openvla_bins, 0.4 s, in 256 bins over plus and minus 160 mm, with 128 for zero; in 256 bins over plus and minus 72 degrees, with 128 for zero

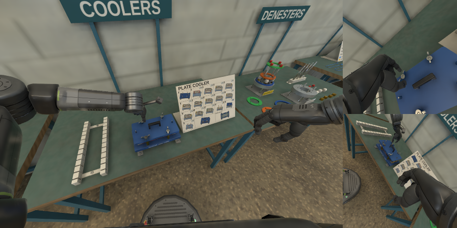R 316 67 373, 0 69 72, -75 -47 46, 36, tips 15 21 124, 23 72 125, 6 72 125, -10 40 66, -21 39 60. L -155 18 642, 1 69 72, 28 69 -67, 17, tips 15 -24 125, 15 -70 125, 7 -43 74, -10 -41 66, -21 -39 60. Base. Head -3 46. Camera 628, 0 -69 -72

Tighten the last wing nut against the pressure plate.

128 128 128 128 128 128 96 128 128 128 128 128 128 128 128 128 128 128 128 128 128 128 115 138 148 128 103 101 48 128 128 128 128 128 128 128 128 128 128 128 128 128 128 128 128 128 128 128 128
